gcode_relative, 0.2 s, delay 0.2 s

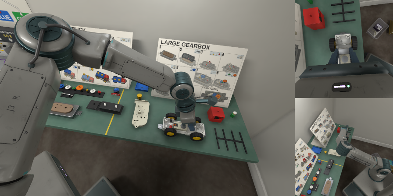R 620 -90 68, 23 -35 -91, -84 -54 0, 33. Camera 266 -128 550, 51 42 -75, 67 -74 5

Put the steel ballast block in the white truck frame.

G91 G1 X0.1 Y0.1 Z-2.2 A0.0 B0.0 C0.0 S23.1
